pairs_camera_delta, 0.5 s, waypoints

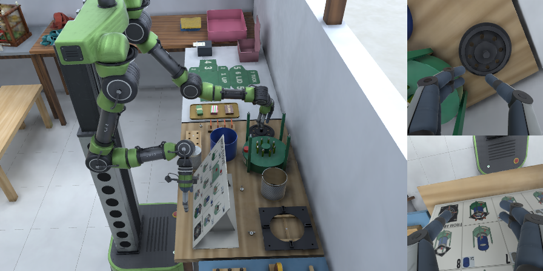R -68 268 1518, 4 76 65, 6 -65 76, 87, tips 0 -53 146, 12 52 147, -12 52 147. L 331 -66 1947, 3 76 65, 64 -52 57, 36, tips 0 27 146, 12 -26 147, -12 -26 146. Base. Camera 1327, -4 -76 -65

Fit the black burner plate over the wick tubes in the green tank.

R: position x=+0 y=+0 z=+0 rotation rx=+0.2 ry=+0.3 rz=+0.0 grip=+1 thumb thumb_x=+0 thumb_y=+0 thumb_z=+0 index index_x=+0 index_y=+1 index_z=+0 middle middle_x=+0 middle_y=+1 middle_z=+0 | L: position x=-5 y=-1 z=+60 rotation rx=+0.1 ry=+8.4 rz=+6.3 grip=-1 thumb thumb_x=+0 thumb_y=+0 thumb_z=+0 index index_x=+0 index_y=+0 index_z=+0 middle middle_x=+0 middle_y=+0 middle_z=+0 | base forward=+1 left=+0 turn_left=+0.0
